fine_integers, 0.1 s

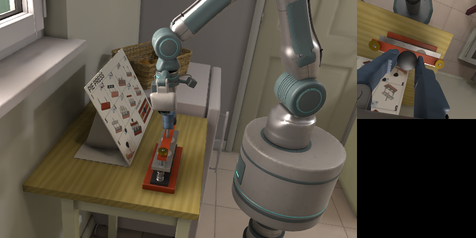R 427 142 187, -12 0 -99, -1 100 0, 41. Base. Camera 348 1070 710, 5 -88 -47, -99 -11 11
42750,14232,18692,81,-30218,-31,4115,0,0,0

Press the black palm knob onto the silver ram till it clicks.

42780,14230,18718,75,-30229,-35,3074,11,0,0
